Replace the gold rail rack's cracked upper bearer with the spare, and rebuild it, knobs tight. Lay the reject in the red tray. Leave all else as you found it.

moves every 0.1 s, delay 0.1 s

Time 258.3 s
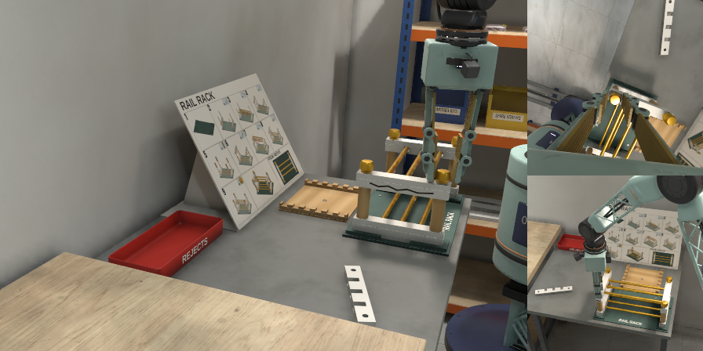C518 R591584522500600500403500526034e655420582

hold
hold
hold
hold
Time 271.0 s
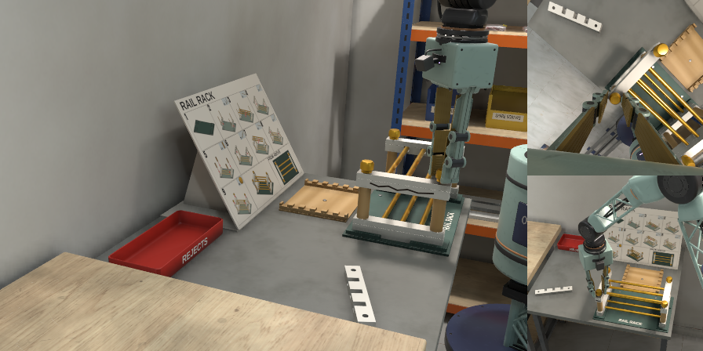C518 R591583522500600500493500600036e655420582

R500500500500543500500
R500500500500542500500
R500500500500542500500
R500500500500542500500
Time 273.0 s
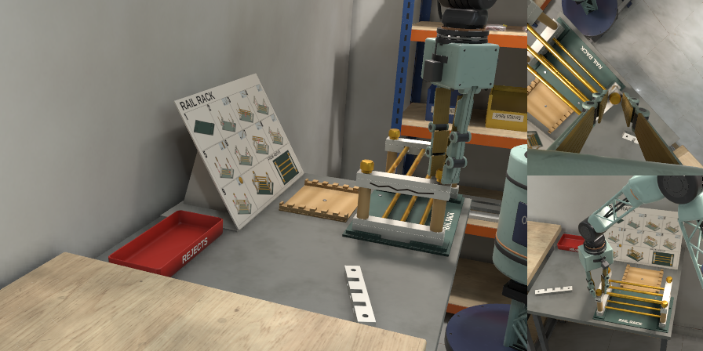C518 R591583522500600500519500402036e655420582

R500500500500541500500
R500500500500541500500
R500500500500542500500
R500500500500542500500
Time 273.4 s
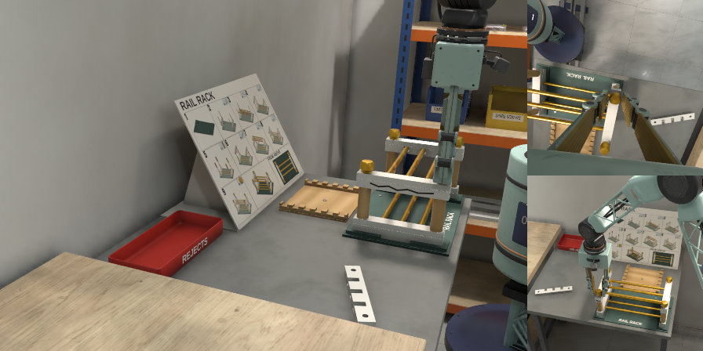C518 R591583522500600500452500412036e655420582

R500500500500542500500
R500500500500542500500
R500500500500542500500
R500500500500541500500
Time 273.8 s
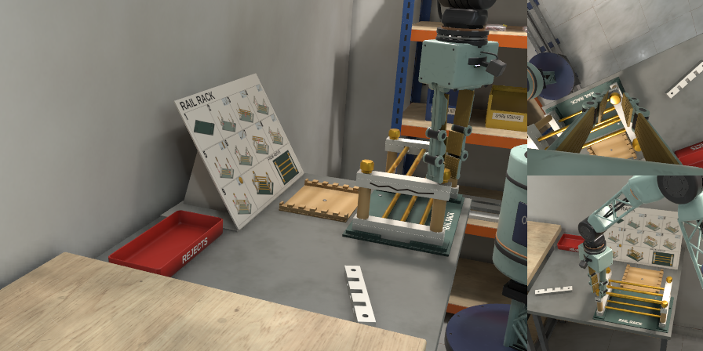C518 R591583522500600500410500456036e655420582

R500500500500541500500
R500501500500542500500
R500501500500538500479
R500500500500522500500
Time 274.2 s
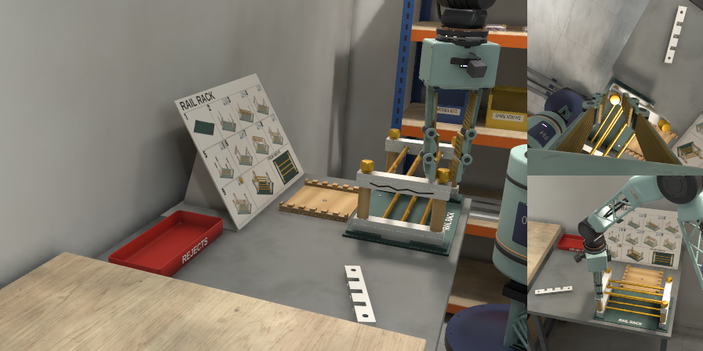C518 R591583522500600500400500508036e655420581

R500500500500508500500
hold
R500500500
hold
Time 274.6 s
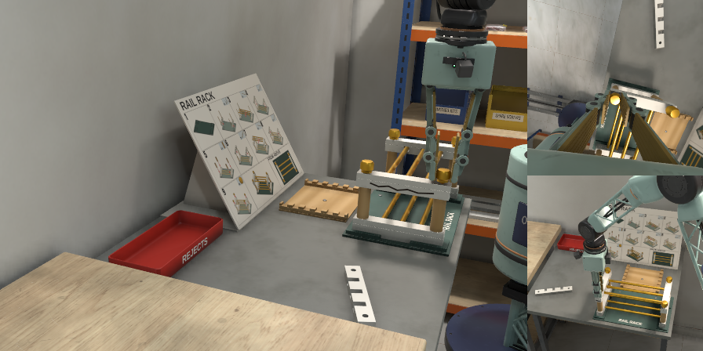C518 R591583522500600500404500529026e655420581

hold
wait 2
R500500500500483500500
R500500500500465500500
R500500500500458500500
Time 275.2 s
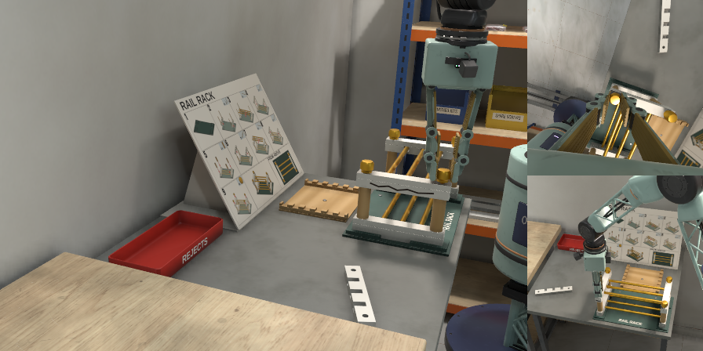C518 R591583522500600500400500504026e655420581

R500500500500458500500
R500500500500458500500
R500500500500458500500
R500500500500458500500
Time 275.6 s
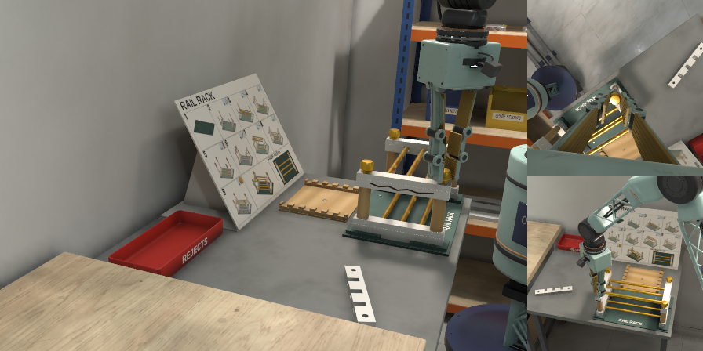C518 R591583522500600500412500452026e655420581

R500500500500458500500
R500500500500458500500
R500500500500458500500
R500500500500458500500
